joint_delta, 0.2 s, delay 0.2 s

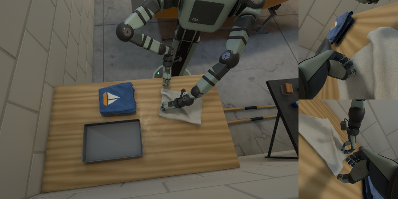R joints 79 42 49 133 9 78 -55, 372 -126 94, 14 1 -99, 99 9 14, 44, tips 12 11 104, 18 68 105, 3 67 105, -10 68 102. L joints 75 -8 42 42 3 -24 -87, 529 -102 18, 0 -4 -100, -20 98 -4, 13, tips 13 -27 104, 18 -52 105, 3 -53 105, -11 -53 102. Torso joints 842. Base. Camera 855 -200 982, -35 -3 -94, -16 99 3

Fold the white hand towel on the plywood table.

R499501502499500499499501t500501500i500500500m500500500r500500500 L479485497436501474506501t499501500i500500500m500501500r500500500 B500500500
